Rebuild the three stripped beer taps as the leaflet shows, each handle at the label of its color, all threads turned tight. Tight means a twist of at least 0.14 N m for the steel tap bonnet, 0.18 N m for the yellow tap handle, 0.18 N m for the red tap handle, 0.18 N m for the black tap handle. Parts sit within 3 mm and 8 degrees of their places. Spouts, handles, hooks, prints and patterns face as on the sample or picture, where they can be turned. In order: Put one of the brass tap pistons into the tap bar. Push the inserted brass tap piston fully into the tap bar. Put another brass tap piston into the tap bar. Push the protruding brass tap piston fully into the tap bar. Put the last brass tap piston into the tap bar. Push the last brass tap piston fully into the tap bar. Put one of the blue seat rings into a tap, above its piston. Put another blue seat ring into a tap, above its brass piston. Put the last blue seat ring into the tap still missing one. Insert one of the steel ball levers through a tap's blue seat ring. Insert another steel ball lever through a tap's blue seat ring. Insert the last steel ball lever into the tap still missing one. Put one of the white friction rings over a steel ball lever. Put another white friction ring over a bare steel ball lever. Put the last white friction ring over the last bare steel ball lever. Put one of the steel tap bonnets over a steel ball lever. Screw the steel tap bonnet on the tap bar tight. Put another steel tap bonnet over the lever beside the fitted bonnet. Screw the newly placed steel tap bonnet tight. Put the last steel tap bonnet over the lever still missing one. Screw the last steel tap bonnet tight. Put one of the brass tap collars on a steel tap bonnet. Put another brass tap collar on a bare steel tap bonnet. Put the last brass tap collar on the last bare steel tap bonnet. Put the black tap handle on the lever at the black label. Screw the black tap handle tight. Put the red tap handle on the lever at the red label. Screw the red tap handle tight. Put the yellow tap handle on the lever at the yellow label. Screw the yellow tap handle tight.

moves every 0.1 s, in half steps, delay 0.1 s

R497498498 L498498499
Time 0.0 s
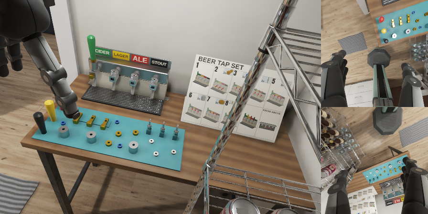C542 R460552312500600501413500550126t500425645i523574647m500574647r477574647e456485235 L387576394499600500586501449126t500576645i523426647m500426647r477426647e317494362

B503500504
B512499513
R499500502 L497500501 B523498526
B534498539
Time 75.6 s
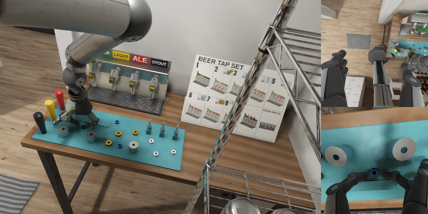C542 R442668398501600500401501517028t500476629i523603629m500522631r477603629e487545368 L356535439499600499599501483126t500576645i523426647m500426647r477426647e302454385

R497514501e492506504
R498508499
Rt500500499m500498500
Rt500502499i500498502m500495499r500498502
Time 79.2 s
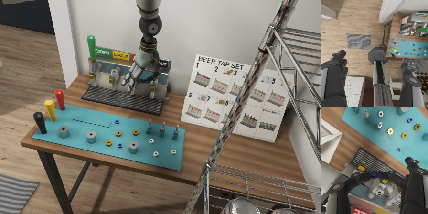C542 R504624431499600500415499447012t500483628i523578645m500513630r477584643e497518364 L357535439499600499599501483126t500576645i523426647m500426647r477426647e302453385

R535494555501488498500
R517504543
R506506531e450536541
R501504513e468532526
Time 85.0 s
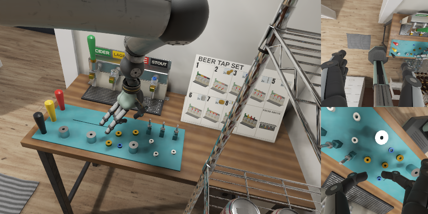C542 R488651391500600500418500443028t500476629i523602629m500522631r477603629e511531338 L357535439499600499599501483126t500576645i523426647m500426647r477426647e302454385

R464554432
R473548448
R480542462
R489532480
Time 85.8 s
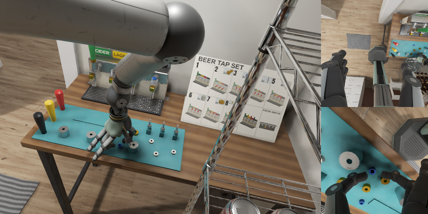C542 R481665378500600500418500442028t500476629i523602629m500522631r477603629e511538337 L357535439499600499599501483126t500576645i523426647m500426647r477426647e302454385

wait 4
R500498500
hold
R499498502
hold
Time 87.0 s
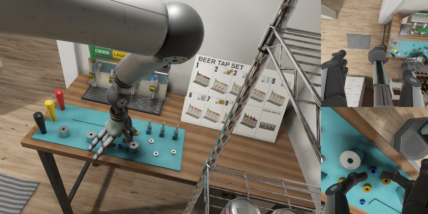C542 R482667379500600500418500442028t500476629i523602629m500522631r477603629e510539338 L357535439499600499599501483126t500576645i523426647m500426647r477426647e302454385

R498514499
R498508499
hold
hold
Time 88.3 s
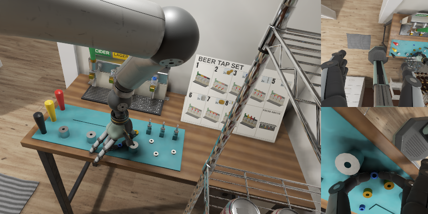C542 R482670379500600500418500442015t500482628i523601630m500515629r477601631e509540339 L357535439499600499599501483126t500576645i523426647m500426647r477426647e302454385

R499462504t500502500i500494505m500496499r500494505
R499442526t500503500i500494505r500494505
R498434552i500493505r500493505
R501432573t500504499i500494504m500496499r500493504e490468539
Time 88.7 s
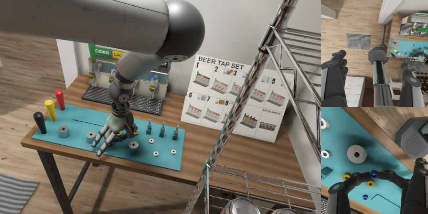C542 R482659385500600500418500442013t500483628i523593638m500514629r477593637e510536339 L357535439499600499599501483126t500576645i523426647m500426647r477426647e302454385

R502434582m500495499r500493504e484472548
R503434584i500495503r500493504
R503434584i500495503m500494498r500493504
R502434579t500504499i500495503r500493504
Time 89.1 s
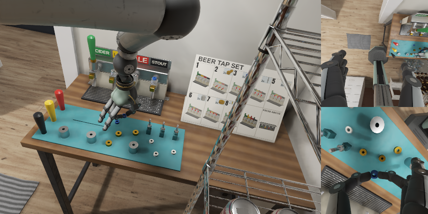C542 R484645403500600500418500442012t500484628i523586641m500514630r477584642e507530348 L357536439499600499599501483126t500576645i523426647m500426647r477426647e302454385

R502432582
R502434582
R501434583
R501440583e455476562
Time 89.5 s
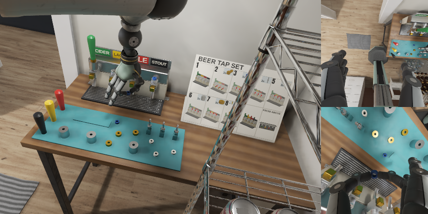C542 R485631421499600500418499442012t500484629i523584643m500514630r477580645e502525358 L357535439499600499599501483126t500576645i523426647m500426647r477426647e302454385

R503448584501500498500e449478564
R505464581e442490564
R506486569e438506562
R505500557e439514553
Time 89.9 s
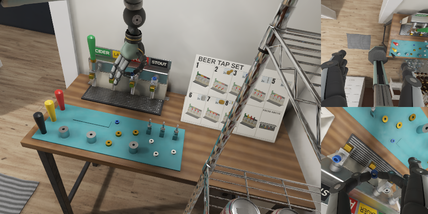C542 R486623437500600500418499442012t500484629i523584643m500514630r477579645e494522368 L357536439499600499599501483126t500576645i523426647m500426647r477426647e302454385

R504506537e451514539
R503506521
hold
hold
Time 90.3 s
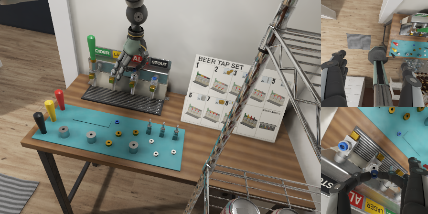C542 R487625445500600500418499443012t500484629i523584643m500514630r477579645e484524376 L357535439499600499599501483126t500576645i523426647m500426647r477426647e302453385

hold
hold
hold
hold
hold
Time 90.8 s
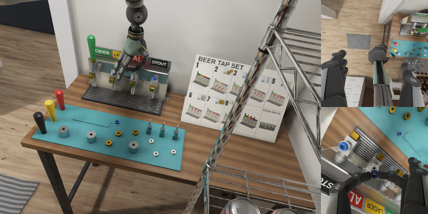C542 R487625445500600500418500443012t500484629i523584643m500514630r477579645e484524376 L357535439499600499599501483126t500576645i523426647m500426647r477426647e302453385

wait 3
R498498496
R499498494
hold
hold
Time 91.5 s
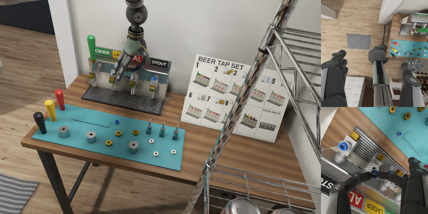C542 R487625445500600500418500442012t500484629i523584643m500514630r477579645e484524376 L357535439499600499599501483126t500576645i523426647m500426647r477426647e302453385

hold
R498504499
R498512499
R498518496
R498518496
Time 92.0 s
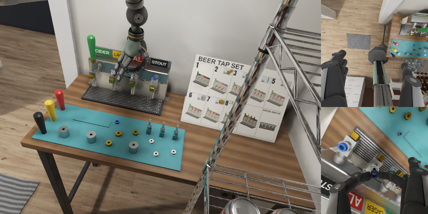C542 R487627445500600500418500443012t500484629i523584643m500514630r477579645e484526377 L357535439499600499599501483126t500576645i523426647m500426647r477426647e302453385

R498516496
R498510496
hold
hold
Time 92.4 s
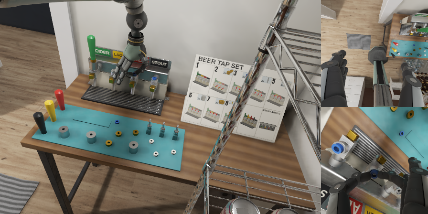C542 R487630445500600500418500443012t500484629i523584643m500514630r477579645e483527377 L357535439499600499599501483126t500576645i523426647m500426647r477426647e302453385

hold
hold
hold
Rt500502499m500497499r500499500
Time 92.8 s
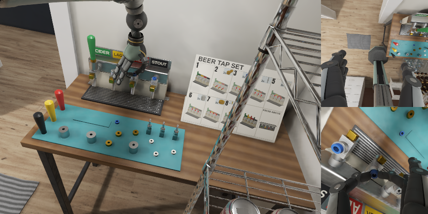C542 R487630445500600500418500443012t500484629i523584643m500514630r477579645e483527377 L357535439499600499599501483126t500576645i523426647m500426647r477426647e302453385

Rt500499500m500499500r500501500
Rm500501500r500501500
Rt500499500
Rt500499500m500501500r500499500
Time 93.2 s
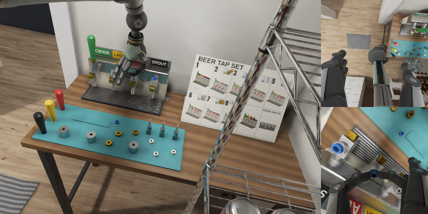C542 R487630445500600500418500443014t500483629i523584643m500514631r477580645e483527377 L357535439499600499599501483126t500576645i523426647m500426647r477426647e302453385

Rt500498500m500501500
Rt500494500i500501499m500506499r500501499
Rt500493500i500510494m500508500r500512493
Rt500495500i500512492r500514492
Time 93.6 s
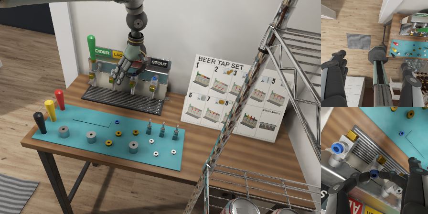C542 R487630445500600500418500443021t500480629i523584642m500518630r477580644e483527377 L357535439499600499599501483126t500576645i523426647m500426647r477426647e302453385

Ri500514490m500503500r500514492
Ri500509493r500513491
Ri500508493r500509492
Ri500504496r500506494
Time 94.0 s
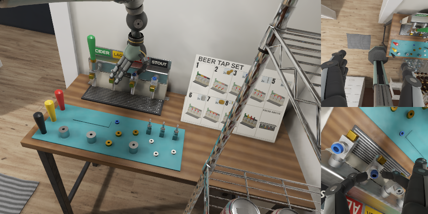C542 R487630445500600500418500443029t500476629i523597634m500522630r477596635e483527377 L357535439499600499599501483126t500576645i523426647m500426647r477426647e302453385

Ri500503497r500504497
R497486491
R493466478
R490464454500504500500
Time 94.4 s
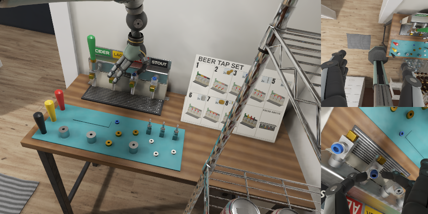C542 R487630444500600500418500443029t500476629i523602630m500522630r477603629e484527376 L357535439499600499599501483126t500576645i523426647m500426647r477426647e302453385

R485484422500508500500
R483506418500516500500
R486522439500526500500
R486532464499532502500
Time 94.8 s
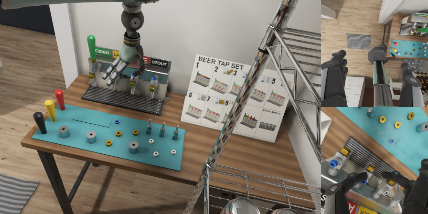C542 R484627430500600500413501450029t500476629i523602629m500522630r477603629e498525363 L357535439499600499599501483126t500576645i523426647m500426647r477426647e302453385

R485536475499534502500
R487536479500534500500
R489536478498536499500
R487534477500534500500e497518501
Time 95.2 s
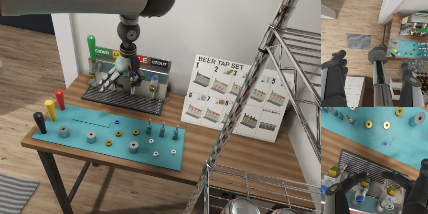C542 R482635425500600500403500475029t500476629i523602629m500522630r477602629e499530361 L357536439499600499599501483126t500576645i523426647m500426647r477426647e302454385

R489532478501534498500
R490534476501534498500
R489534478500534500500
R489534478500534500500
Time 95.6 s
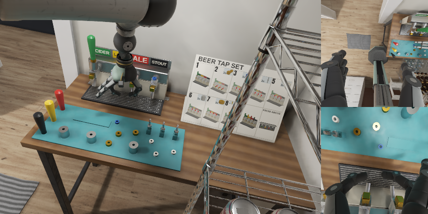C542 R480642421500600500400500497029t500476629i523602629m500522630r477602629e499533360 L357535439499600499599501483126t500576645i523426647m500426647r477426647e302454384

R489534478500534500500
R489534478500534500500
R489534478500534500500
R490534476500534500500
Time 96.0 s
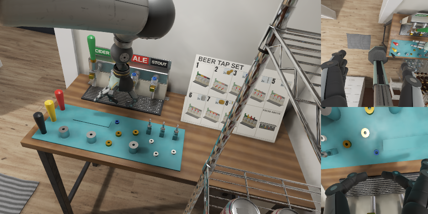C542 R477651416500600499404500527029t500476629i523602629m500522630r477602629e499540357 L357535439499600499599501483126t500576645i523426647m500426647r477426647e302454385

R489534478501532498500
R491534482501528498500
R492538483500524500500
R493536488502518501500
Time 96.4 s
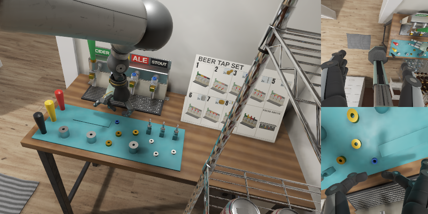C542 R476658412501600499411501546029t500476629i523602629m500522630r477602629e499544356 L357535439499600499599501483126t500576645i523426647m500426647r477426647e302454385

R493530493
R496518495500504500500
R498506496
R498500499
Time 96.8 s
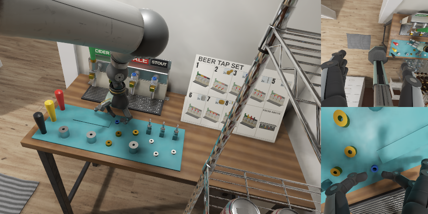C542 R475665410500600499416500554029t500476629i523602629m500522630r477602629e497548356 L357535439499600499599501483126t500576645i523426647m500426647r477426647e302454385

hold
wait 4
R499496502
hold
hold
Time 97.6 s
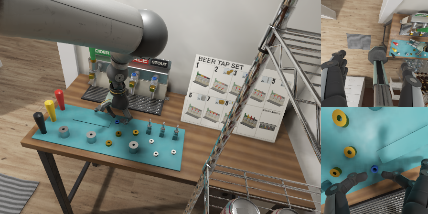C542 R475665411500600499416500554029t500476629i523602629m500522630r477602629e497548356 L357535439499600499599501483126t500576645i523426647m500426647r477426647e302454385

hold
R495510494
R491520492
R495520494
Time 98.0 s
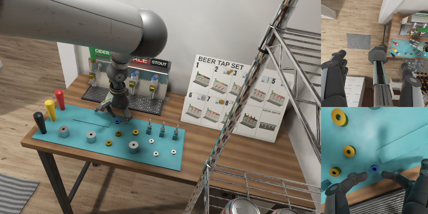C542 R475666411500600499416500554029t500476629i523602629m500522630r477602629e497549356 L357535439499600499599501483126t500576645i523426647m500426647r477426647e302454385

R497516498
hold
Rm500500501
Rt500501500m500499500
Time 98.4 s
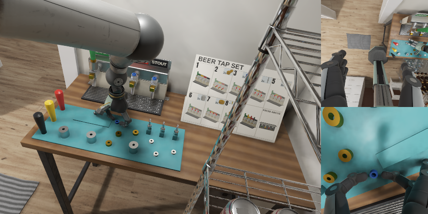C542 R474669410500600500416500554028t500476628i523602629m500522630r477602629e495551356 L356535439499600499599501483126t500576645i523426647m500426647r477426647e302454385

Rt500503499i500496503m500495499r500497503
Rt500505499i500494505m500493498r500494505
Ri500494505r500494505
Rt500502500i500494505m500498500r500494505
R499500497501498498500t500496502i500501499m500506503r500505496
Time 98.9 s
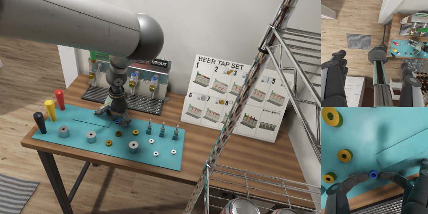C542 R474670410499600500416500554018t500480627i523601631m500516628r477597634e496551356 L357535439499600499599501483126t500576645i523426647m500426647r477426647e302454385

hold
Rt500495502i500502499
Rt500495502
R499502494m500504501
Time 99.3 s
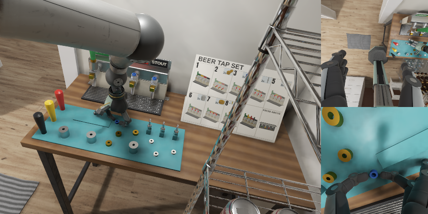C542 R474669410500600500415500553025t500477628i523603629m500520630r477601630e496551356 L356535439499600499599501483126t500576645i523426647m500426647r477426647e302454385

R498502492m500504502
Rt500497502
Rm500503502
hold
Rt500498502m500503502
Rt500501501m500500501
